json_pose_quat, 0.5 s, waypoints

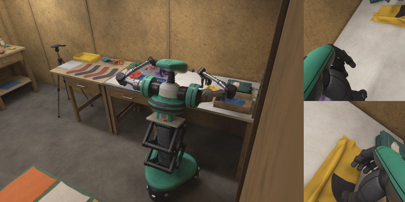R 531 -167 111, 2 1 -100, 97 -26 1, 53, tips 15 13 124, 21 80 125, 4 81 125, -13 81 121, -28 83 109. L 442 216 200, 11 -9 -99, -78 61 -15, 33, tips 15 -13 125, 15 -80 126, 6 -43 74, -10 -40 66, -22 -39 60. Base. Camera -1395 -652 1164, 74 42 -53, 46 -89 -5
{"right": {"position": [0.531, -0.167, 0.111], "rotation": [0.002, 0.792, 0.610, 0.010], "gripper": 0.053, "thumb": [0.015, 0.013, 0.124], "index": [0.021, 0.080, 0.125], "middle": [0.004, 0.081, 0.125], "ring": [-0.013, 0.081, 0.121], "little": [-0.028, 0.083, 0.109]}, "left": {"position": [0.442, 0.216, 0.200], "rotation": [0.031, -0.434, 0.898, -0.067], "gripper": 0.033, "thumb": [0.015, -0.013, 0.125], "index": [0.015, -0.080, 0.126], "middle": [0.006, -0.043, 0.074], "ring": [-0.010, -0.040, 0.066], "little": [-0.022, -0.039, 0.060]}, "base": [0.000, 0.000, 0.000]}

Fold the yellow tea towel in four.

{"right": {"position": [0.526, -0.165, 0.107], "rotation": [0.002, 0.808, 0.588, 0.007], "thumb": [0.015, 0.013, 0.125], "ring": [-0.012, 0.081, 0.122], "little": [-0.027, 0.083, 0.110]}, "left": {"position": [0.447, 0.227, 0.200], "rotation": [0.038, -0.459, 0.885, -0.075], "middle": [0.006, -0.043, 0.075], "little": [-0.021, -0.039, 0.059]}}
